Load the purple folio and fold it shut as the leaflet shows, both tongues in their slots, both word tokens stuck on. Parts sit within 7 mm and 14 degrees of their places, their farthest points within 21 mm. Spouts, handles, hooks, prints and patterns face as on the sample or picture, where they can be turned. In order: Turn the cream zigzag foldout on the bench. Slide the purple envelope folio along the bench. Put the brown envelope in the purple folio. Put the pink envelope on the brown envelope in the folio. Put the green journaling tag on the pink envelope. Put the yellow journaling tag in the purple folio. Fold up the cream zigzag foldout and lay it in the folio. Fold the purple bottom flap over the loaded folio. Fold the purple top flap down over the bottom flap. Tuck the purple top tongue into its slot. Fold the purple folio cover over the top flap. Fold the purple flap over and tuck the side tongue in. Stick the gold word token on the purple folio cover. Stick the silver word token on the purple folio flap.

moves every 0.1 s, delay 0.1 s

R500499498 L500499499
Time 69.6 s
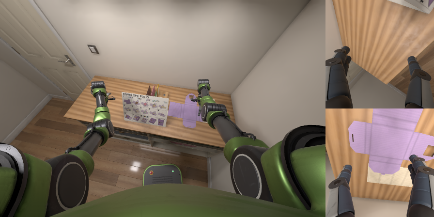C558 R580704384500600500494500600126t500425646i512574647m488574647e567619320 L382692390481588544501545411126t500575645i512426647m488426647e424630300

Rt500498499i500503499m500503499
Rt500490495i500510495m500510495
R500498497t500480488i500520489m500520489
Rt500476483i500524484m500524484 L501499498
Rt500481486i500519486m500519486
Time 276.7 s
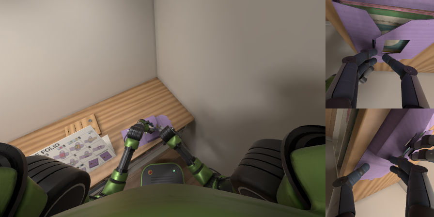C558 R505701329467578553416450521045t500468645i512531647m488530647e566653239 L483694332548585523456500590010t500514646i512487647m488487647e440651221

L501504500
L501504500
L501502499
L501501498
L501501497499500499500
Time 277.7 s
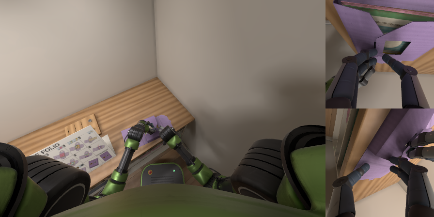C558 R505701329467578553416450521045t500468645i512531647m488530647e566653239 L483695331548585522456502590010t500514646i512487647m488487647e440651220

hold
L499501501494500497500
L499502501487500494500
L499502502482500491500
L500502502481500491500
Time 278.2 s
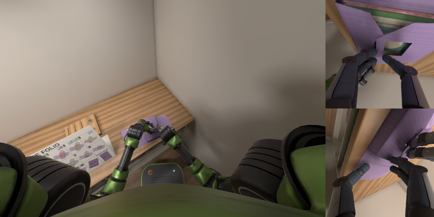C558 R505701330467578553416450521045t500468645i512531647m488530647e566653240 L483696331552584514456512589010t500514646i512487647m488487647e442652226

L500502502481500491500
L500502502482500491500
L500501500486500493500
L501500498
L502500496
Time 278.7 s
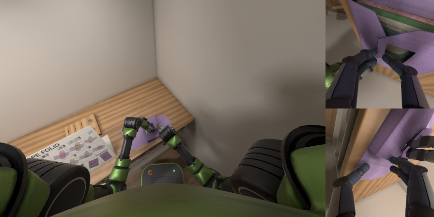C558 R505701329467578553416450521045t500468645i512531647m488530647e566653239 L483697331563578493459540582010t500514646i512487647m488487647e446653235

L502500495
L502500495
L502500495
hold
hold
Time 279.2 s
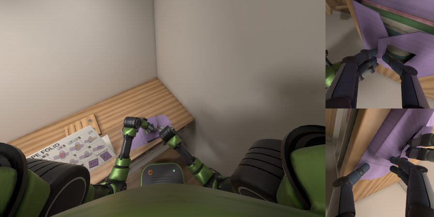C558 R505701329467578553416450521045t500468645i512531647m488530647e566653239 L484697330563577492460541582010t500514646i512487647m488487647e445653234

Lt500500499
hold
hold
hold
Lt500500501
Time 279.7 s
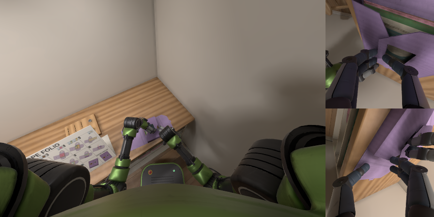C558 R505701329467578553416450521045t500468645i512531647m488530647e566653239 L484697330563577492460541582010t500514645i512487647m488487647e445653234

hold
hold
L501501499501500501500
L501502498502500501500
L501504498503500502500t500500499
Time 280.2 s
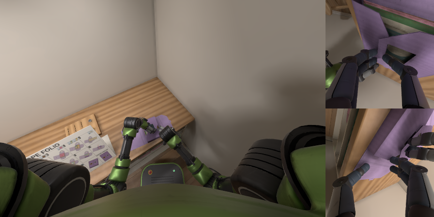C558 R505701329467578553416450521045t500468645i512531647m488530647e566653239 L484697330563578493460540582011t500515646i512487647m488487647e445653234

L501505498504500502500
L501506498505500502500
L500506498504500502500
L500505499503500501500t500499500
L500501500
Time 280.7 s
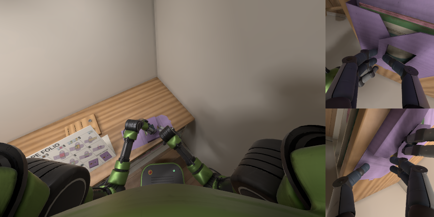C558 R505701329467578553416450521045t500468645i512531647m488530647e566653239 L484699329560580497458534584011t500515645i512487647m488487647e444653230

L500493500
L500485500
L500480500t500500501
L500480500
L500486500
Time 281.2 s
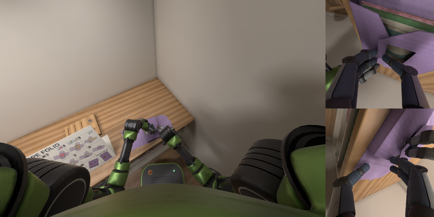C558 R505701329467578553416450521045t500468645i512531647m488530647e566653239 L484696329560580498458533585010t500514645i512487647m488487647e444653230

hold
hold
Lt500500499
hold
hold
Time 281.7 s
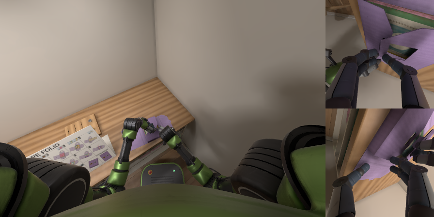C558 R505701329467578553416450521045t500468645i512531647m488530647e566653239 L484692329560580498458533585010t500514646i512487647m488487647e444653231

hold
L500501502497500499500
L499502504494500497500
L498504506491500496500
L497504506491500496500
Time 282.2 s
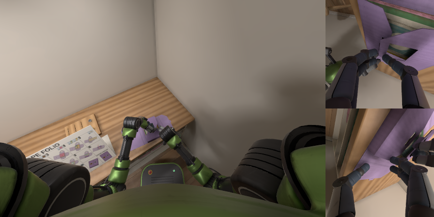C558 R505701329467578553416450521045t500468645i512531647m488530647e566653239 L484693330562578494459539582010t500514645i512487647m488487647e445653235

L497504506491500496500
L497504505491500496500
hold
L499501502
L500500500
